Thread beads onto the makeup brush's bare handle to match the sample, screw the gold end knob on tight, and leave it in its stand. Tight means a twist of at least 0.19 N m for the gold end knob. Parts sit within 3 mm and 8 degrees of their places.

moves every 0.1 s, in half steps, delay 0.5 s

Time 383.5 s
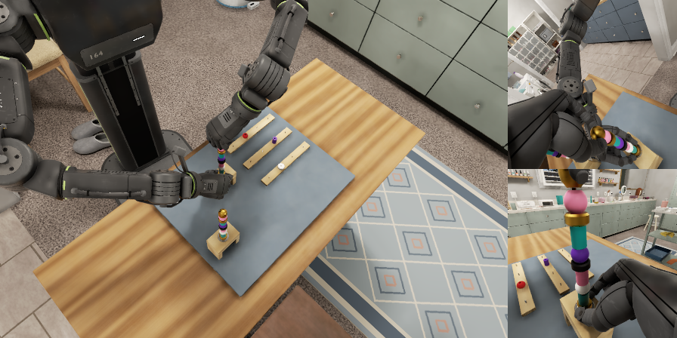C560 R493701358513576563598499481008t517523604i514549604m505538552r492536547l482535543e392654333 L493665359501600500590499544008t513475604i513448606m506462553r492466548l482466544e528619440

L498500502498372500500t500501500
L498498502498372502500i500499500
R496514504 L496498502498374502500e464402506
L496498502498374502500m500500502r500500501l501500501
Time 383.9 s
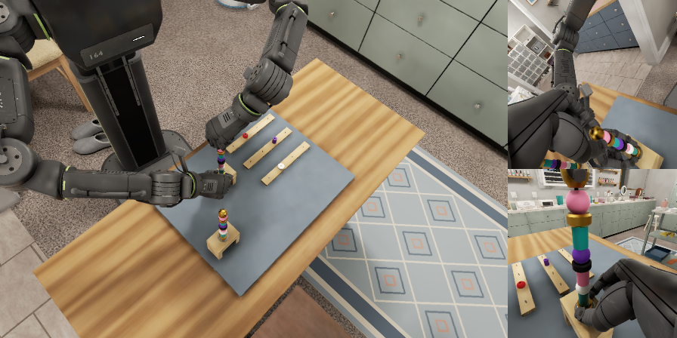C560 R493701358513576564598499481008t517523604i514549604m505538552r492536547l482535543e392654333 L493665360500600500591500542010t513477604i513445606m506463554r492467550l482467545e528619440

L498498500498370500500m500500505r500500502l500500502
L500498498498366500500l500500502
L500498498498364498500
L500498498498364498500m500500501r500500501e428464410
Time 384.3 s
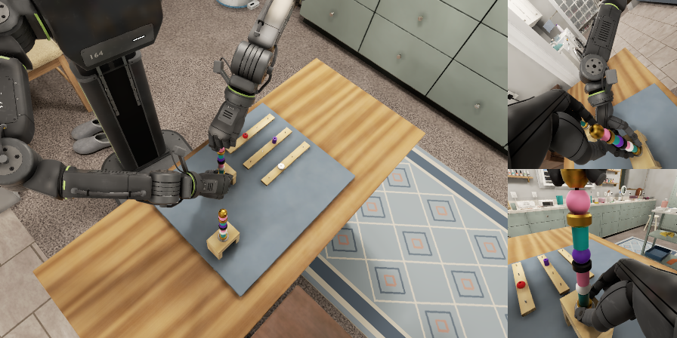C560 R493701358513576563598499481008t517523604i514549604m505538552r492536547l482535543e392654333 L494665360501600501542499591013t513478604i513443605m506463554r492467550l482467545e527605448

L498498500500366498500t500501500m500500502r500499503l501500501e406454404
L498498500500364498500m500500503e385450403
L498498500502364498500i499500500r500499503l500500501e380462406
L498500500502364498500l500500501e382480411
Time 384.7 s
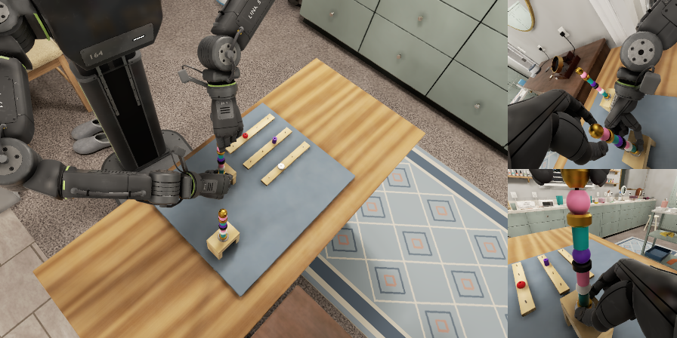C560 R493701358513576563598499481008t517523604i514549604m505538552r492536547l482535543e392654333 L493665360500600501470499595013t513478604i513442605m506463558r492467551l482467546e520593444

L498500500502366498500m499500501l500500501e385492419
L496500500502396500500l500500501e408498440
L496498500500438500500l500500501
Lm500500501l500500501
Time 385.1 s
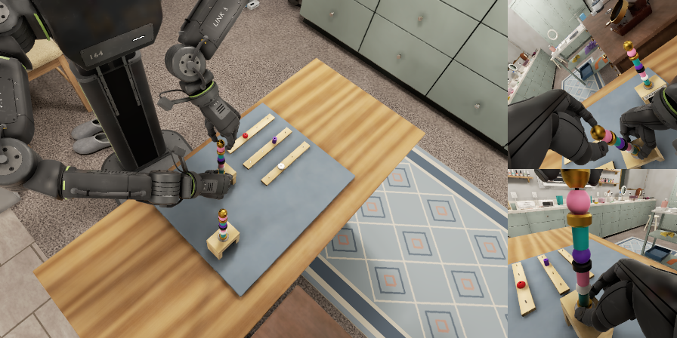C560 R493701358513576563598499481008t517523604i514549605m505538552r492536547l482535543e392654333 L493665360499600500411499547014t513479604i513442605m506463560r492466554l482467547e507586429

hold
hold
hold
hold
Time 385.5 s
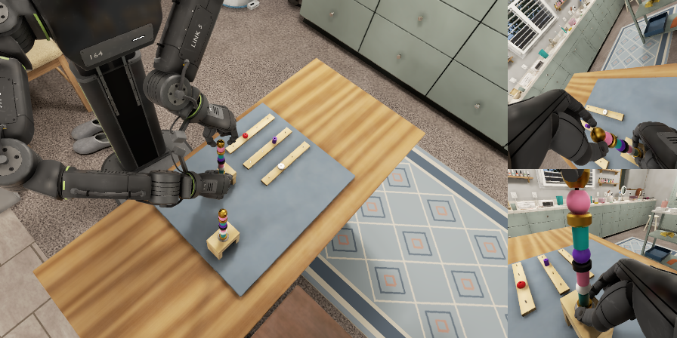C560 R493701358513576564598498481008t517523604i514549605m505538552r492536547l482535543e392654333 L493665360500600500404500473014t513479604i512442605m505463562r492466555l482467549e488582416

hold
L498500502
hold
hold
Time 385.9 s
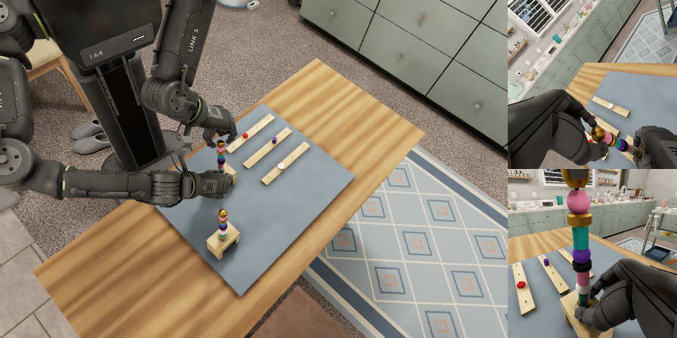C560 R493701358513576563598498481008t517523604i514550605m505538552r492536547l482535543e392654333 L493665360500600500407500463014t513479604i512442605m505463562r492466555l482467550e485582415

hold
L502500500500502500500i500501500
Lt499496500i500505500
L504500500500504500500
L502500502500510500500i501505500
L502500502500546500500t500497500i500505500e533498522
L502500502500586500500t500501500i500501499
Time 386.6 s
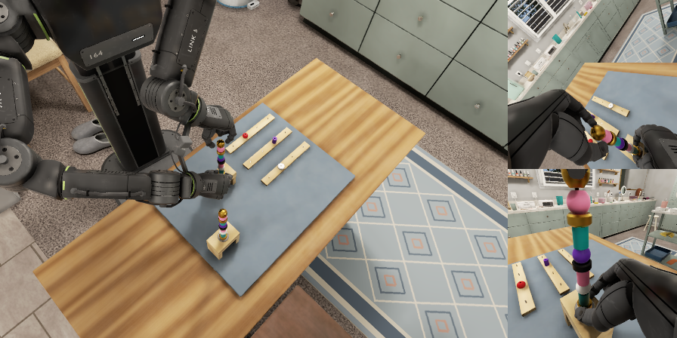C560 R493701358513576563598498481008t517523604i514550605m505538552r492536547l482535543e392654333 L493665360500600500407500463014t513479604i512442605m505463562r492466555l482467550e485582414

L502500504500618502500t501495499i501506498m500500499r500500499e576488563
L500500504500630502500t501489497i502511496m500500497r500500497l501499498e599506576
L500500504500634500500t501485496i502513496e612522583
L500500502500634500500m500500497e620544588
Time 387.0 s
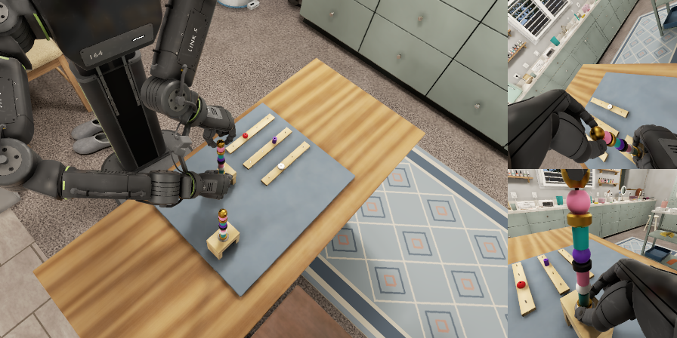C560 R493701358513576563598498481008t517523604i514549605m505538552r492536547l482535543e392654333 L493665360500600500406500467009t512476604i513446606m505463563r492466555l482467550e485582415

L500500502498634500500i502514496m500500497r500500498l500500498
L500500502498634502500r500500498
L502502502498634502500m500500497r500500498l500500498e588570584
L502502502500632502500i503515495r500500498l500500498
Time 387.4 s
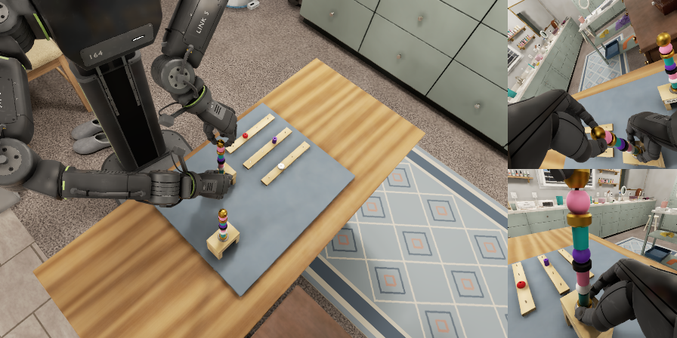C560 R493701358513576563598498481008t517523604i514550605m505538552r492536547l482535543e392654333 L493665360500600500402500522007t513475604i513448605m505463562r492466554l482467549e496581424

L502502502498630500500e566588552
L504500500498626502500t499488496m500500498r500500498l500499498e558604532
L504502500498626502500
L504502500500628502500
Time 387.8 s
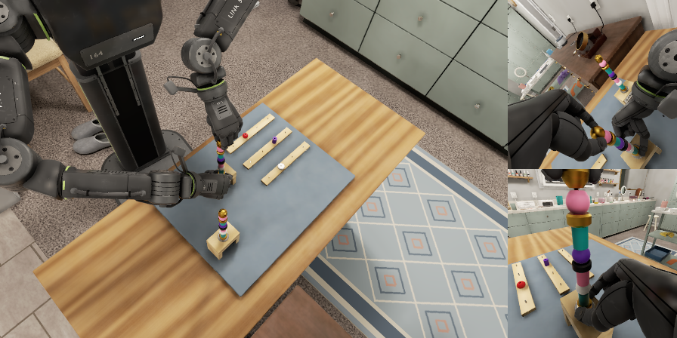C560 R493701358513576563598498481008t517523604i514549605m505538552r492536547l482535543e392654333 L493665360500600501455499589006t514474604i513448605m505463558r492466551l482467546e515587439

L500502500500632504500t500488496m500499498r499499499l500499499
L498502500500632504500t501490497i501513496r500499499e492572432
L498500500500600506500t500496499i500505499m500500499
L498500502500558504500t500501500i500499500m500501501r500501501l500501501
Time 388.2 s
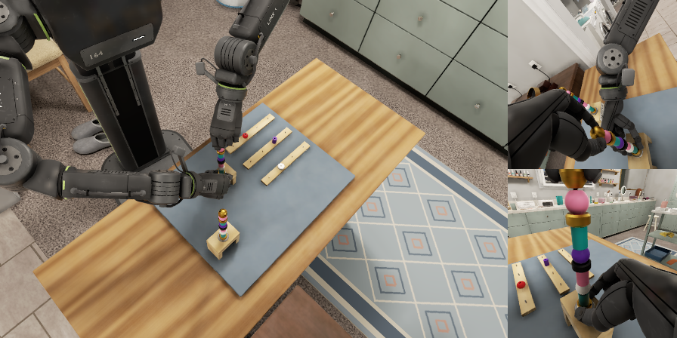C560 R493701358513576563598498481008t517523604i514549605m505538552r492536547l482535543e392654333 L493665360502600501528499596006t513474604i514448606m505463555r492466549l482466544e526601448

Lr500501501e493500482
L500500502502500500500t500502500i501499500
L500500502502462500500t500502500i501499500
L500500500500420500500t499504500i500497500
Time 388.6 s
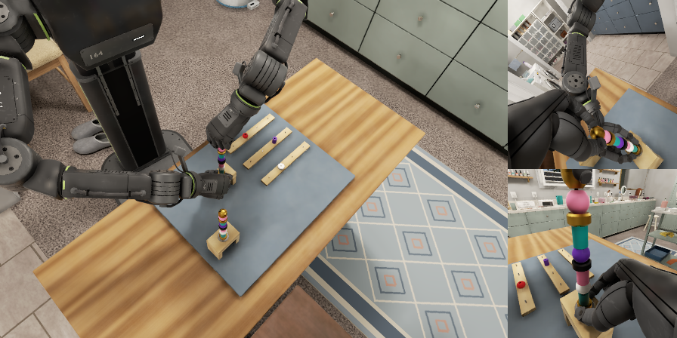C560 R493701358513576563598499481008t517523604i514550605m505538552r492536547l482535543e392654333 L493665360502600500586499551007t513474604i514447606m505462553r492465548l482465543e529617443

L500500502500386500500t500502500i500497499e508440562
L500498502498372500500
L498498502498370502500m500500501r500500501
L496498502498374502500t500501500i499500500m500500504r500500502l500500501e462396508
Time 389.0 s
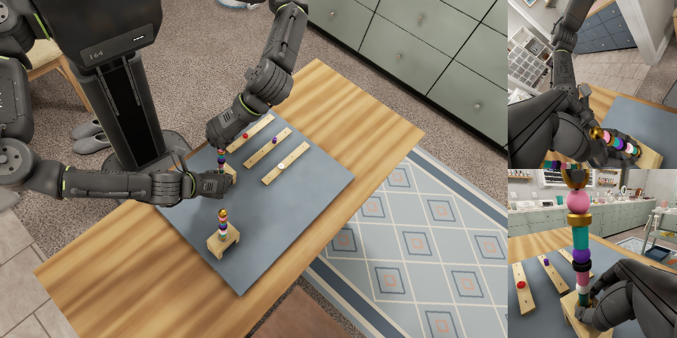C560 R493701358513576563598499481008t517523604i514550605m505538552r492536547l482535543e392654333 L493665360500600500592500538009t513476604i514445606m505463554r492466549l482466544e528619439

L496498502498374502500m500500505r500500505l501502503e461420485
L498498500498372500500m500500505l501501504
L500498498498368500500i499500500m500500504
L500498496498364498500m500500502r500500502l500500502e445462423
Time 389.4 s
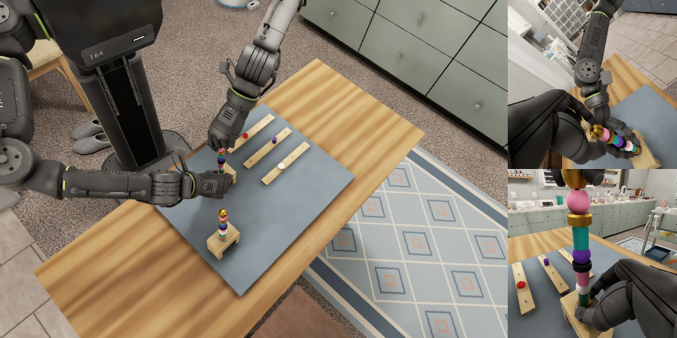C560 R493701358513576563598499481008t517523604i514549605m505538552r492536547l482535543e392654333 L494665360502600501552498586013t513478604i514442605m505463554r492466549l482466544e529610447

L500498498498364498500m500500502e426460409
L498498498500364498500l500500502e405452402
L500500500500364498500r500500501e387450403
L498500500502364498500e382462405
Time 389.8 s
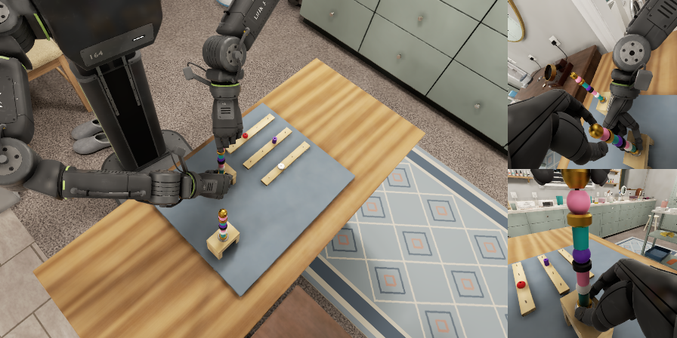C560 R493701358513576563598498481008t517523604i514550605m505538552r492536547l482535543e392654333 L493665360500600501491499600014t513479604i513441605m505463559r492466553l482467547e523595447

L498500500502364498500e378474412
L498500500502364498500e382490417
L496498500502392498500e404498436
L494498500500434500500
